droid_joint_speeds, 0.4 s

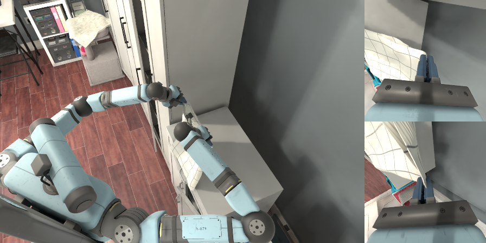R joints 131 69 -111 131 74 -102 9, 475 -408 1211, 44 -43 -79, 57 -55 62, 3. L joints 84 -5 -65 76 52 -72 121, 663 -213 1195, 53 -50 -68, 49 -47 73, 3. Torso joints 289. Camera -128 -565 2162, 55 25 -79, 40 -92 -1

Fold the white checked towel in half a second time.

[-0.08, 0.03, -0.05, -0.03, -0.14, 0.06, -0.04, 1.00, -0.04, -0.05, -0.02, -0.08, -0.08, 0.13, -0.01, 1.00, 0.000]
